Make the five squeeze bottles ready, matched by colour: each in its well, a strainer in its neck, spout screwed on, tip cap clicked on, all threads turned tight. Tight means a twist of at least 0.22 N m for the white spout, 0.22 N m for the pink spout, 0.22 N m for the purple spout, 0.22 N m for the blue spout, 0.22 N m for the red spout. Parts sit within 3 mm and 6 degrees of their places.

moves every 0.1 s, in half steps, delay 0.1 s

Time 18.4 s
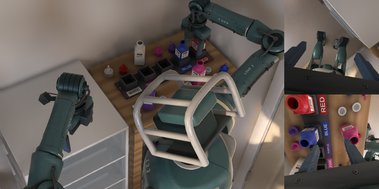C550 R557802557500600501567501426056e615748508 L460769434500600499544501590110e451727360

R519512457497488500500
R510510481
hold
R500500500500500500500
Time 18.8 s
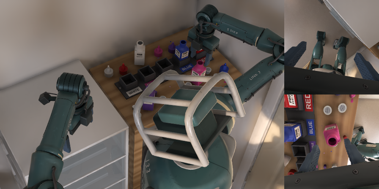C550 R562804547500600500574500432056e621747500 L460769434500600499544501590110e451727360

R500500500
hold
R504508501
R506516503500498500500
R504524501
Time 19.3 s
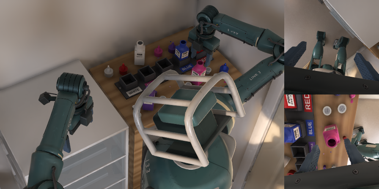C550 R563806547500600500574500432056e621747500 L460769434500600500544501590110e451727360

R501532501
R500548500
R500560500
R500554500
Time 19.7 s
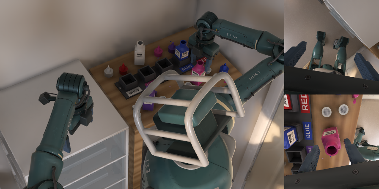C550 R563814547500600500574500433056e621749500 L460769434500600500544501590110e451727360

R500536500
R501516499
hold
hold
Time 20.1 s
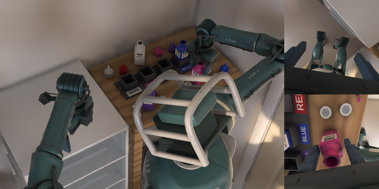C550 R563820547500600500574500433056e621750502 L460769434500600500544501590110e451727360

R500500500500500500481
hold
hold
hold
